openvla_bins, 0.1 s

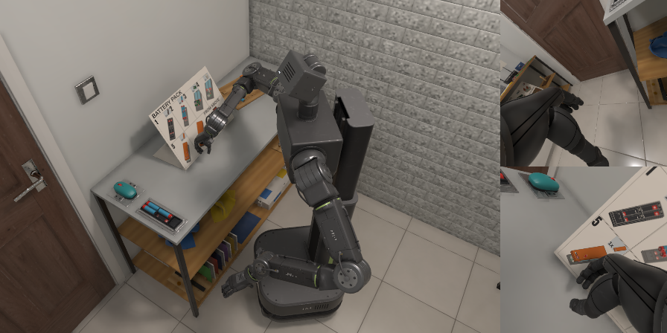R -204 -68 1804, 14 71 69, -93 -15 34, 24, tips 13 21 104, 20 58 106, 6 57 105, -8 34 55, -18 33 50. L -44 444 1470, 1 67 74, 99 -10 7, 81, tips 13 10 103, 18 -89 104, 3 -89 105, -11 -90 102, -24 -88 86. Base. Camera 2116, -1 -67 -74

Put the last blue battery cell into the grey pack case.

139 115 140 126 146 146 76 128 128 128 128 128 128 128 128 128 128 128 128 128 128 128 128 128 128 128 128 128 255 128 128 128 128 128 128 128 128 128 128 128 128 128 128 128 128 128 128
